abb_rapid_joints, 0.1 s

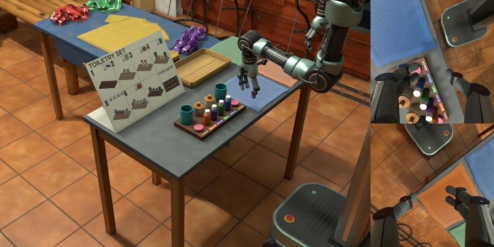R joints -7 21 112 27 -105 -46, 369 -296 165, -3 10 -99, 56 82 6, 56, tips 0 -39 146, 12 35 147, -12 35 147. L joints 0 -7 100 1 -100 -23, 412 172 124, -1 -13 -99, -92 39 -4, 51, tips 0 35 145, 12 -34 146, -12 -34 147. Torso joints 862. Base. Camera -434 1508 1117, 54 -60 -60, -74 -67 1
T_ROB_R: MoveAbsJ [-6.9,20.7,112.3,27.3,-104.9,-46.3], vmax, fine, tool0;
T_ROB_R: g_MoveTo 56.0;
T_ROB_R: Set_thumb [0.0,-38.6,145.7];
T_ROB_R: Set_index [11.5,34.5,146.7];
T_ROB_R: Set_middle [-11.5,34.5,146.7];
T_ROB_L: MoveAbsJ [-0.5,-6.7,100.3,0.9,-100.4,-23.1], vmax, fine, tool0;
T_ROB_L: g_MoveTo 51.3;
T_ROB_L: Set_thumb [0.0,34.6,145.4];
T_ROB_L: Set_index [11.5,-33.9,146.5];
T_ROB_L: Set_middle [-11.5,-33.8,146.5];
Set_torso [862.0];
Set_base [0.0,0.0,0.0];

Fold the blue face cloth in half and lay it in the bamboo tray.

T_ROB_R: MoveAbsJ [-4.0,15.1,109.0,22.6,-105.5,-41.9], vmax, fine, tool0;
T_ROB_R: g_MoveTo 49.4;
T_ROB_R: Set_thumb [0.0,-33.6,144.7];
T_ROB_R: Set_index [11.5,30.5,145.8];
T_ROB_R: Set_middle [-11.5,30.5,145.8];
T_ROB_L: MoveAbsJ [1.6,-6.9,97.4,2.8,-99.2,-19.1], vmax, fine, tool0;
T_ROB_L: g_MoveTo 52.2;
T_ROB_L: Set_thumb [0.0,35.6,145.4];
T_ROB_L: Set_index [11.5,-34.3,146.5];
T_ROB_L: Set_middle [-11.5,-34.2,146.6];
